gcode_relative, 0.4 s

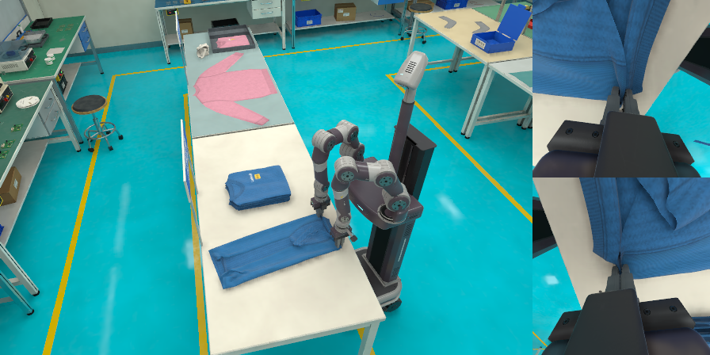R 266 -117 17, 0 0 -100, 100 0 0, 5. L 270 106 16, 1 -1 -100, -100 -1 -1, 11. Base. Camera 980 1123 1536, -24 -71 -66, -93 36 -4

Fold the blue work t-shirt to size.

T1 G91 G1 X1.6 Y-0.1 Z0.0 A0.0 B0.0 C0.0 S5.6
T2 G91 G1 X2.0 Y0.3 Z0.5 A0.0 B0.3 C0.0 S5.0
